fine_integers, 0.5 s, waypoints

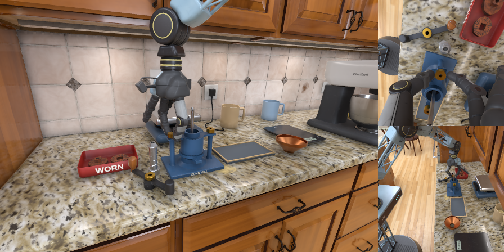R 552 518 1042, 0 0 -100, 89 45 0, 28, tips 0 -27 176, 30 125 157, 0 24 178, -30 125 157. Camera 24 553 1234, 94 -15 -31, -16 -99 2
55221,51784,104187,16487,26719,48,2831,0,-2735,17579,3034,12451,15704,0,2425,17825,-3034,12480,15665

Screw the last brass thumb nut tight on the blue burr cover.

55241,51804,104207,16500,26712,49,500,0,1,16518,3034,11751,16304,0,-1564,15949,-3034,11768,16278
